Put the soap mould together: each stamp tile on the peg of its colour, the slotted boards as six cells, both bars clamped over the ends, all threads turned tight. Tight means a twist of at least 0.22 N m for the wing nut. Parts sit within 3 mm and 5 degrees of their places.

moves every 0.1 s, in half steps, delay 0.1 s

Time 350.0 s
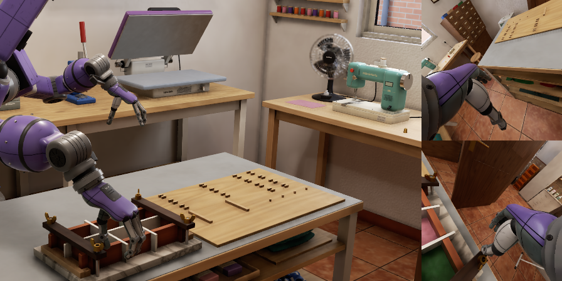C515 R457636533500600500595500468045t518517624i521578626m504577625r487578621e371590579 L428631772500600500400500499096t515512623i521394624m504394625r487393622e352614817

R472502482499498502500t496502500
R467502491t495499500
R466502501t494496500
R470502510t495494500
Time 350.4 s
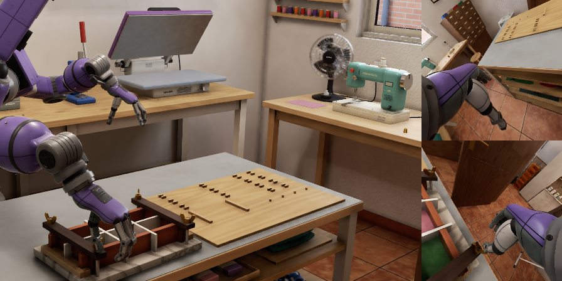C515 R452636530500600500595500469039t516523624i521578626m504577625r487578621e368590577 L428631772500600500400500500096t515512623i521394624m504394625r487393622e352614817

R476502520t497492500
R484500527t499492501
R495500532t502493501
R506500531t503495501
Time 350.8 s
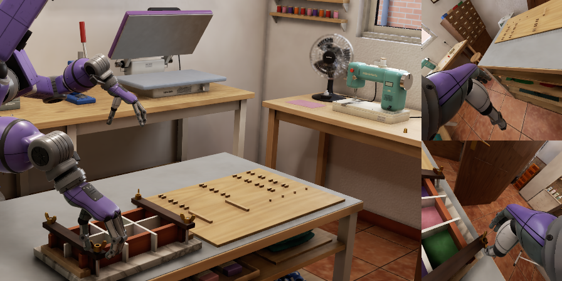C515 R448637534500600500595500469046t510517624i521578626m504577625r487578621e359591574 L428631772500600500400500500096t515512623i521394624m504394625r487393622e352614817

R515500527t505497501
R523500521e513492504
R530500513t506500500e525490507
R532500503t506503500
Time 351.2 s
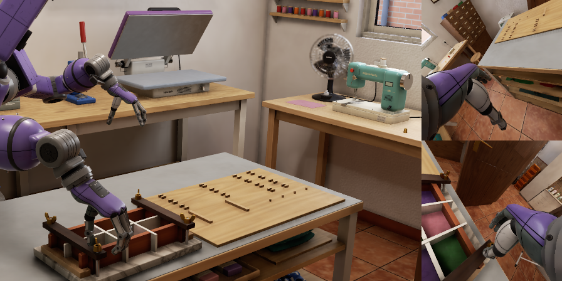C515 R451637539499600500595501469051t512511625i521578626m504577625r487578621e359590573 L428631772500600500400500500096t515512623i521394624m504394625r487393622e352613817

R529500492t505505500
R525500484t504507500
R517500476t502508500
R510500472t500508499
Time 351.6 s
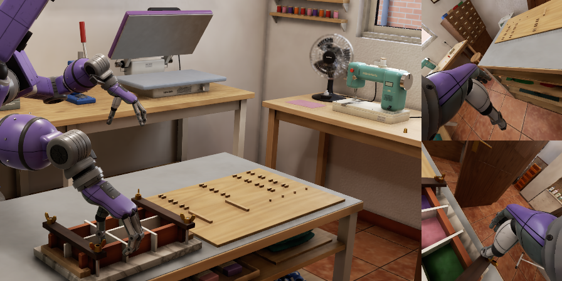C515 R456637538499600500595501469051t518511625i521578626m504577625r487578621e366589577 L428631772500600500400500500096t515512623i521394624m504394625r487393622e353614817

R500500469498498499500t498508499
R491500473t497507499
R480502476t496505499
R472502482t495502500
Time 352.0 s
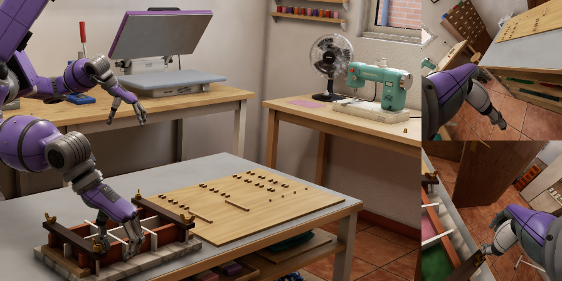C515 R456636532500600500595500470043t520519624i521578626m504577625r487578621e372590579 L428631772500600500400500500096t515512623i521394624m504394625r487393622e353614817

R467502491500500500500t494500500
R465502498t493497500
R468504510t494494501
R474502520t496492501
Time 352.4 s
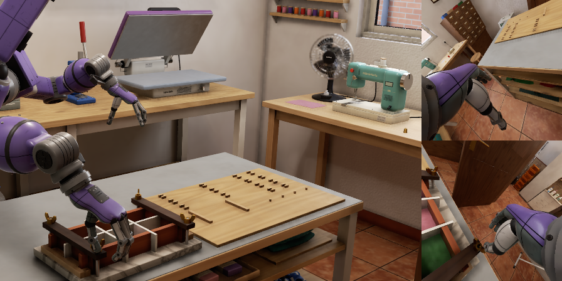C515 R451637531500600500595500470039t514524623i521578626m504577625r487578621e366590576 L428631772500600500400500500096t515512623i521394624m504394625r487393622e353614817

R484502527t499491501
R494500529t501492500
R506500531t503494500
R515500529t504496500
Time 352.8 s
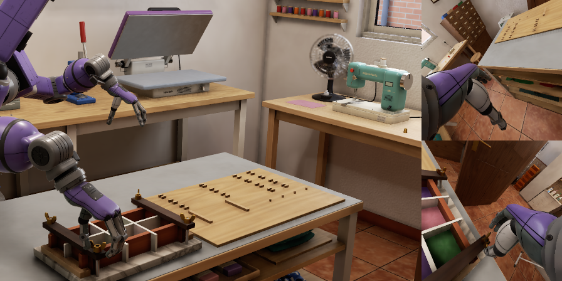C515 R448637536500600500595500470047t510515624i521578626m504577625r487578621e358590573 L428631772500600500400500500096t515512623i521394624m504394625r487393622e353614817

R523500521t505498501
R527500514t506501501
R531500502t506503501
R531500494t506505500
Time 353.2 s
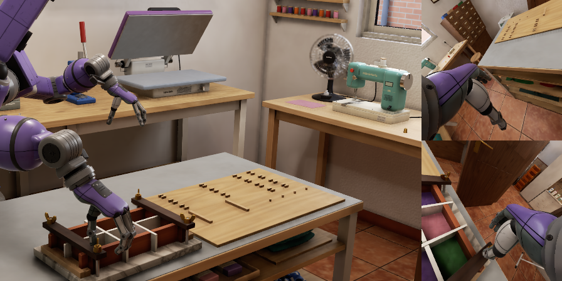C515 R452637540500600500595500470052t513510625i521578626m504577625r487578621e360590574 L428631772500600500400500500096t515512623i521394624m504394625r487393622e353614817

R527500485t504506500
R521500479t503508500
R510500472t501508500
R500500469t499508499
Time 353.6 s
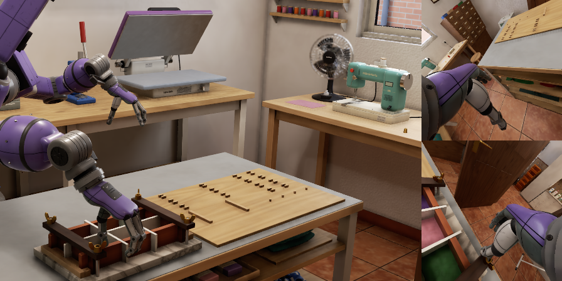C515 R457637536500600500595500470050t519513625i521578626m504577625r487578621e368590577 L428631772500600500400500500096t515512623i521394624m504394625r487393622e353614817

R490500470500498500500t497507499
R482502474t496506499
R474502480t494503499
R468502489t493500500
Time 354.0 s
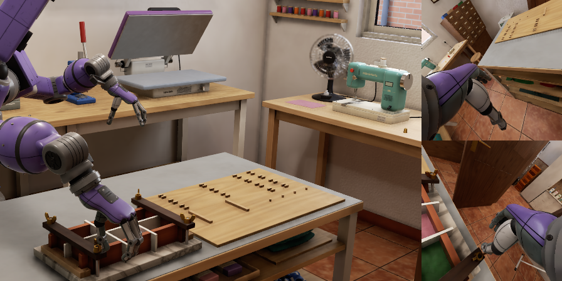C515 R455637531500600501596500471041t520522624i521578626m504577625r487578621e372591579 L428631772500600500400500500096t515512623i521394624m504394625r487393622e353614817

R465502498t493497500e447494475
R469502508t495494501
R476502518t497492501
R482502526t499491501
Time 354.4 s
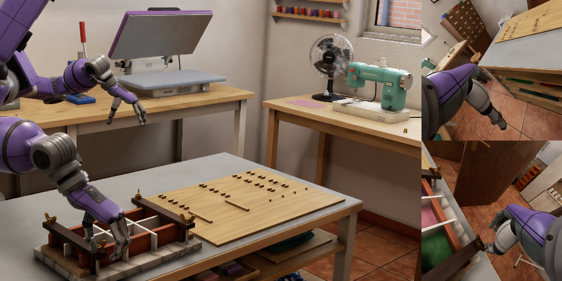C515 R449637532500600500596500471040t513523624i521578626m504577625r487578621e364590575 L428631772500600500400500500096t515512623i521394624m504394625r487393622e353614817

R493502531t500492500
R503500532t502494500
R515500527t503496500
R521500521t505497501
